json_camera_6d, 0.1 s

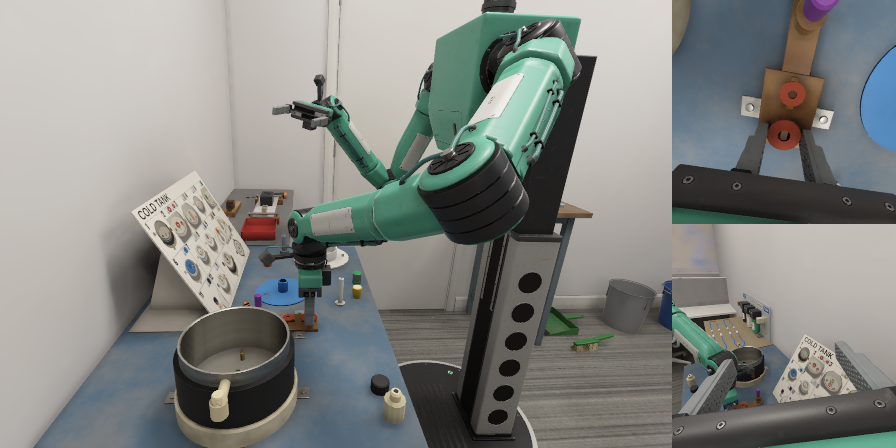R -110 -288 951, -41 36 -84, -89 -35 28, 110. L -60 199 786, -4 95 32, -9 -32 94, 36. Base. Camera 471, 4 -95 -32
{"right": {"position": [-0.110, -0.288, 0.951], "rotation": [0.197, -0.864, -0.463, -0.891, -0.355, 0.285], "gripper": 0.110}, "left": {"position": [-0.060, 0.199, 0.786], "rotation": [-0.995, -0.006, -0.097, -0.090, -0.323, 0.942], "gripper": 0.036}, "base": [0.000, 0.000, 0.000]}

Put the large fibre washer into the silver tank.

{"right": {"position": [-0.110, -0.287, 0.951], "rotation": [0.197, -0.865, -0.462, -0.890, -0.355, 0.285], "gripper": 0.110}, "left": {"position": [-0.060, 0.183, 0.780], "rotation": [-0.994, -0.017, -0.106, -0.095, -0.323, 0.941], "gripper": 0.031}, "base": [0.000, 0.000, 0.000]}
